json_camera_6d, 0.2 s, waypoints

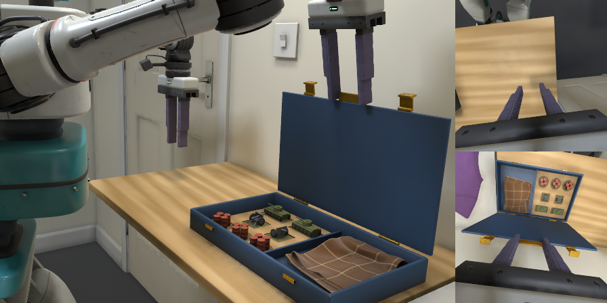R 215 -101 825, 14 93 34, -56 -21 81, 60. L -132 -29 1214, -4 97 22, -59 -20 78, 44. Base. Camera 364, 3 -97 -23
{"right": {"position": [0.215, -0.101, 0.825], "rotation": [-0.819, 0.302, -0.488, -0.556, -0.205, 0.806], "gripper": 0.060}, "left": {"position": [-0.132, -0.029, 1.214], "rotation": [-0.807, 0.103, -0.582, -0.590, -0.203, 0.782], "gripper": 0.044}, "base": [0.000, 0.000, 0.000]}

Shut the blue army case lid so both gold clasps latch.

{"right": {"position": [0.174, -0.090, 0.800], "rotation": [-0.826, 0.244, -0.508, -0.556, -0.203, 0.806], "gripper": 0.057}, "left": {"position": [-0.132, -0.029, 1.214], "rotation": [-0.807, 0.104, -0.582, -0.590, -0.204, 0.782], "gripper": 0.044}, "base": [0.000, 0.000, 0.000]}
